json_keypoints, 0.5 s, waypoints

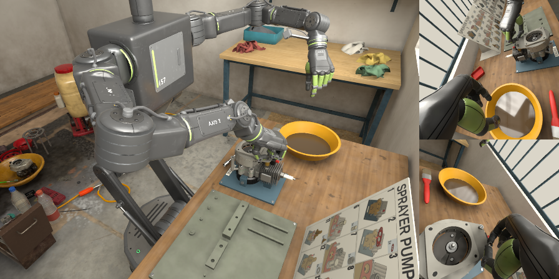R 458 -31 946, 6 7 -100, 71 70 9, 0, tips 18 36 106, 19 56 108, 7 45 63, -10 43 57, -22 42 52. L 493 273 1047, 0 1 -100, -50 86 1, 19, tips 15 -23 124, 15 -71 126, 6 -43 74, -10 -40 66, -21 -39 60. Base. Camera 604 -639 1476, -40 70 -60, 87 48 -2
{"right": {"points": [451.5, -39.0, 1065.9, 451.2, -37.5, 945.5, 465.4, -23.5, 947.3], "thumb": [17.8, 35.6, 105.8], "index": [18.5, 56.1, 108.3], "middle": [6.7, 44.8, 63.2], "ring": [-10.0, 42.6, 56.8], "little": [-21.9, 41.9, 51.6]}, "left": {"points": [493.1, 272.6, 1167.2, 483.0, 290.2, 1047.3, 502.8, 256.4, 1047.1], "thumb": [15.3, -23.0, 124.4], "index": [15.2, -71.1, 125.8], "middle": [6.3, -43.2, 73.7], "ring": [-9.7, -40.1, 66.1], "little": [-21.4, -39.3, 59.7]}, "base": [0.0, 0.0, 0.000]}

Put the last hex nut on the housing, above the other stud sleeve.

{"right": {"points": [452.2, -38.2, 1063.6, 451.8, -36.8, 943.2, 466.1, -22.7, 945.0], "thumb": [17.6, 39.7, 104.4], "index": [19.5, 51.1, 105.3], "middle": [6.7, 45.3, 63.9], "ring": [-10.0, 42.3, 57.3], "little": [-21.6, 41.9, 51.6]}, "left": {"points": [493.1, 272.7, 1167.1, 483.0, 290.4, 1047.2, 502.9, 256.4, 1047.0], "thumb": [14.6, -22.5, 124.4], "index": [15.1, -71.2, 125.9], "middle": [6.3, -43.3, 73.9], "little": [-20.8, -39.3, 59.1]}, "base": [0.1, 0.0, 0.000]}
